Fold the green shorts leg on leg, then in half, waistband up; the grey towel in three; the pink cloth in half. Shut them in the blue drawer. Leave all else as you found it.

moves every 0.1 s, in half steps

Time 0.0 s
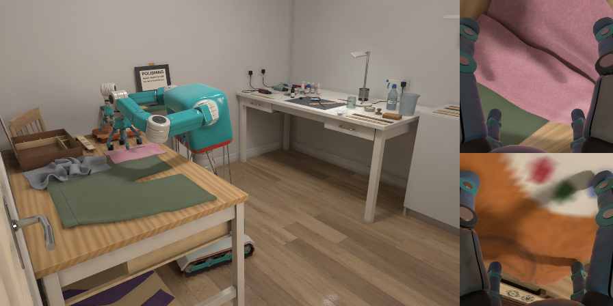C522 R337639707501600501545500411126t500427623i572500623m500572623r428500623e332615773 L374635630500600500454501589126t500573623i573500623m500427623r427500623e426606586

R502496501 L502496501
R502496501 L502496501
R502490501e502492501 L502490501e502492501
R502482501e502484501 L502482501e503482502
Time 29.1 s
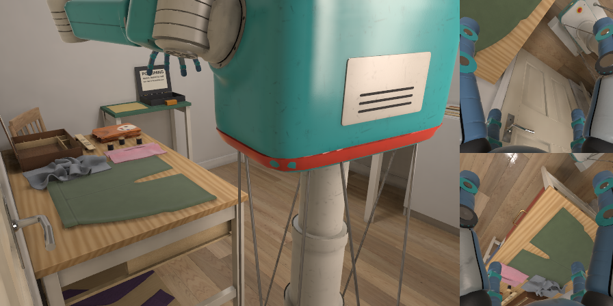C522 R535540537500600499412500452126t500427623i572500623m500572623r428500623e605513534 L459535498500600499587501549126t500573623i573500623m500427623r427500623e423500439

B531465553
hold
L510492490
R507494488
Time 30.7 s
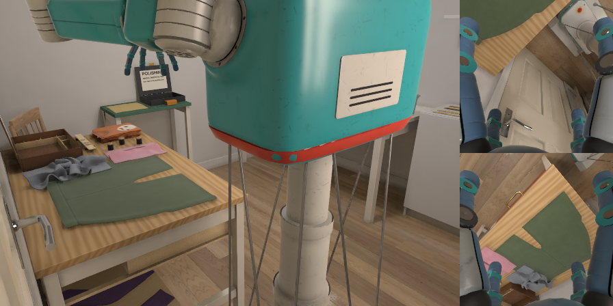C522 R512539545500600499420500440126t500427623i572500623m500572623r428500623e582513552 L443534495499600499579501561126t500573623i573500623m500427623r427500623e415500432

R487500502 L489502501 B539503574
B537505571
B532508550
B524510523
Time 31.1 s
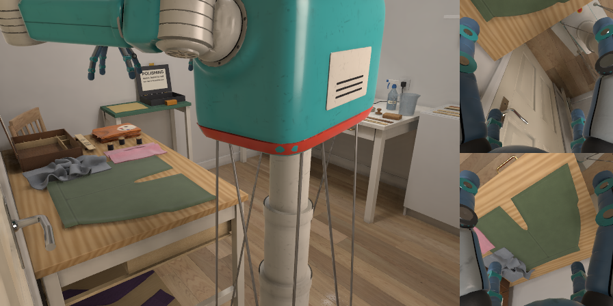C522 R479540547501600499435500424126t500427623i572500623m500572623r428500623e544513570 L422535483500600499563501577126t500573623i573500623m500427623r427500623e409500416

R503496500 B513512497
R510496500 L507496503
R517492496 L515492497
hold
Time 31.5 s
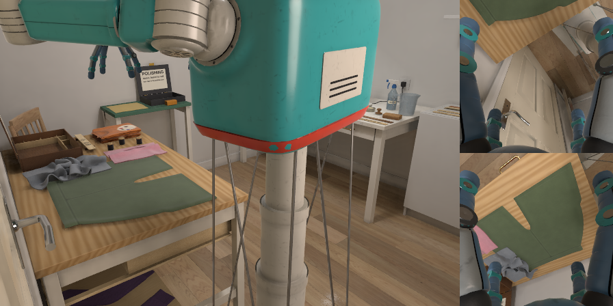C522 R481539550501600499434500425126t500427623i572500623m500572623r428500623e543513572 L422535487500600499565501576126t500573623i573500623m500427623r427500623e406500419

hold
hold
hold
hold
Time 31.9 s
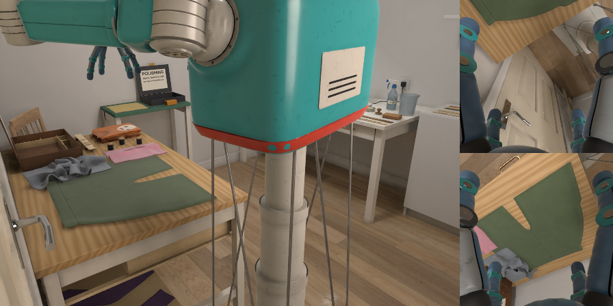C522 R480540550501600499434500425126t500427623i572500623m500572623r428500623e544513572 L422535487500600499565501576126t500573623i573500623m500427623r427500623e407500419

hold
hold
B500500500
R503504500 L503502500
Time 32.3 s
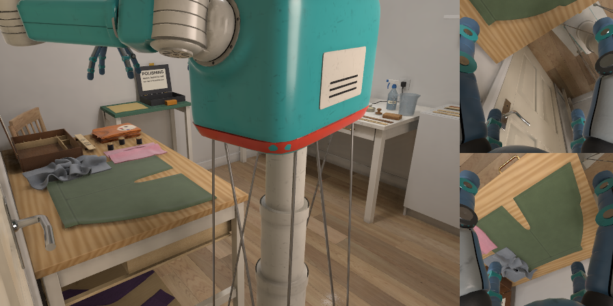C522 R480540549501600499434500425126t500427623i572500623m500572623r428500623e544513572 L422535487500600499565501576126t500573623i573500623m500427623r427500623e407500419

R505512496e500518500 L505510496e500514500
R503526498e499532498 L502526496e502528499
R498538501e499542498 L497540500e502538499
R498546501e500546500 L498548501e499542498
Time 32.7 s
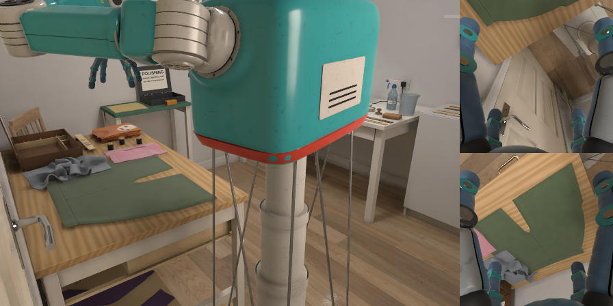C522 R480545549501600499434500425126t500427623i572500623m500572623r428500623e544519572 L422541487500600499565501576126t500573623i573500623m500427623r427500623e407506419

R503546498e500548500 L503546498e500546500
R504542495e500546500 L505542496e500546500
R502538496e500544500 L503540498e500542500
R500540500e500544500 L500540500e500542500
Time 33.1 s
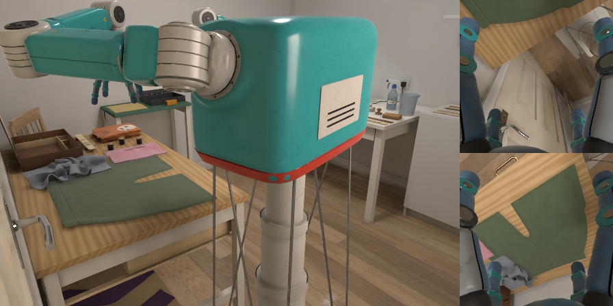C522 R480556549501600499434500425126t500427623i572500623m500572623r428500623e544529572 L422551487500600499565501576126t500573623i573500623m500427623r427500623e406515418

R500538500e500542500 L500538500e500540500
R502534499e500540500 L502534499e500538500
R503534498e500538500 L503532498e500536500
R503534498e500536500 L503532498e500536500
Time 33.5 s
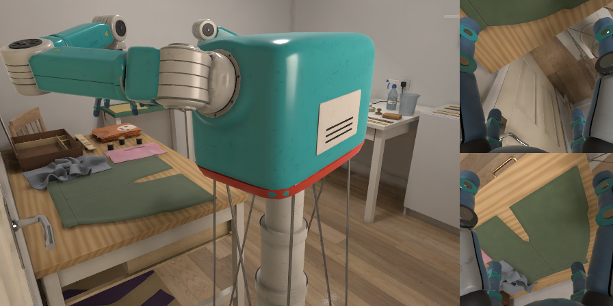C522 R480565549501600499434500425126t500427623i572500623m500572623r428500623e544538572 L422561487500600499565501576126t500573623i573500623m500427623r427500623e406524419

R502530499e500534500 L502530499e500534500
R502528499e501532502 L502530499e500530500
R502532499e498536501 L502532499e500534500
R502534499e498542501 L502534499e498540501
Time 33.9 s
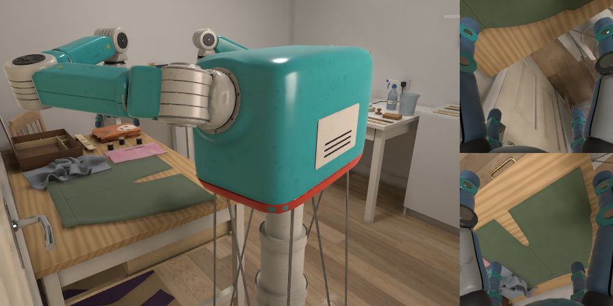C522 R480573550501600499434500425126t500427623i572500623m500572623r428500623e544546572 L422568487500600499565501576126t500573623i573500623m500427623r427500623e406531419

R502530499e497540500 L502530499e501540502
R502518499e497528500 L502518499e500528500
Re498514501 L503506498e500512500
hold
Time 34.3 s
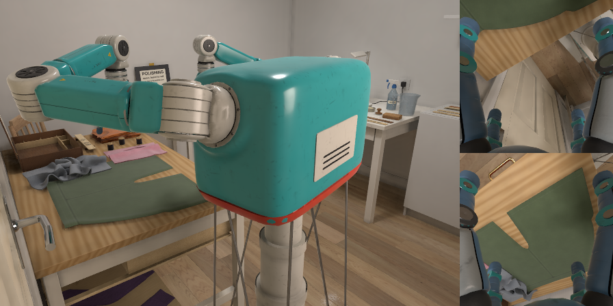C522 R480577550501600499434500425126t500427623i572500623m500572623r428500623e543552572 L422572487500600499565501576126t500573623i573500623m500427623r427500623e406537419

R502498499 L500498497
hold
hold
hold
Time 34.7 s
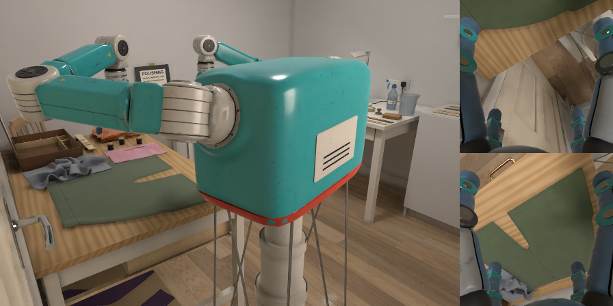C522 R480577550501600499434500425126t500427623i572500623m500572623r428500623e543552572 L422572487500600499565501576126t500573623i573500623m500427623r427500623e406537419

Li504500498r496500498
Li511500494r489500494
Li516500491r484500491
Li519500488r481500488
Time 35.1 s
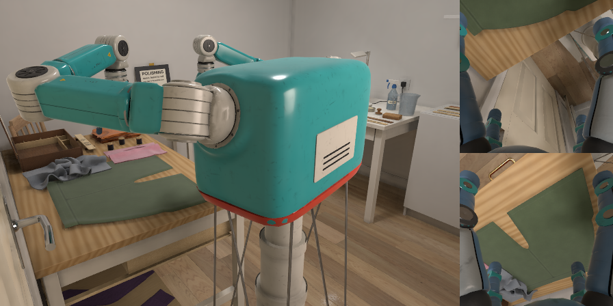C522 R480577550501600499434500425126t500427623i572500623m500572623r428500623e543552572 L422572487500600499565501576126t500573623i584500617m500427623r416500617e406537419

hold
Li509500493r491500493
hold
hold
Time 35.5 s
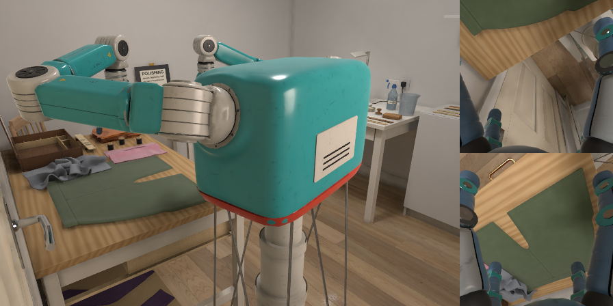C522 R480577550501600499434500425126t500427623i572500623m500572623r428500623e543552572 L422572487500600499565501576126t500573623i595500609m500427623r405500609e406537419

hold
Ri504500498r496500498
Ri512500494r488500494
Ri512500494r488500494
